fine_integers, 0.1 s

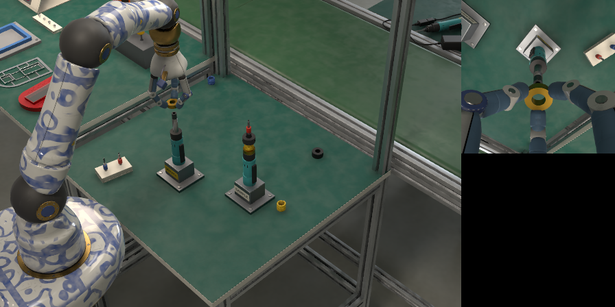R 493 158 1008, 1 0 -100, -28 96 0, 25, tips 0 -20 146, 18 11 146, -18 10 146. Base. Camera -258 -1103 2097, 45 61 -66, 79 -61 -3
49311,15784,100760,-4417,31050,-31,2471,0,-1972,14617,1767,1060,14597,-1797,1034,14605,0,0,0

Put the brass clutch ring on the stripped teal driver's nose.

49320,15664,99220,-4404,31030,-26,1029,0,-970,14126,497,263,13938,-420,298,13912,-13,6,1
